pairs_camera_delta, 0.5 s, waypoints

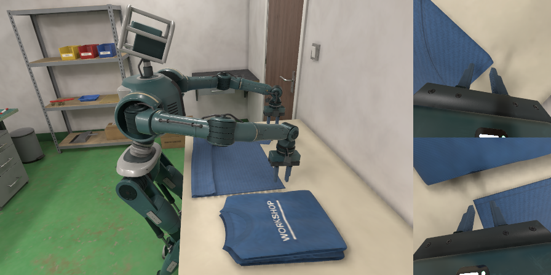R 302 167 1027, 0 90 43, -100 2 -4, 35. L 384 -66 1480, 0 90 45, 100 -1 3, 36. Base. Camera 1467, -6 -90 -44

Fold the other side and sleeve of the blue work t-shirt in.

R: position x=+7 y=+27 z=+20 rotation rx=+0.0 ry=+0.0 rz=-0.1 | L: position x=+12 y=+32 z=+15 rotation rx=-0.4 ry=-0.3 rz=-0.4 | base forward=+0 left=+0 turn_left=+0.0
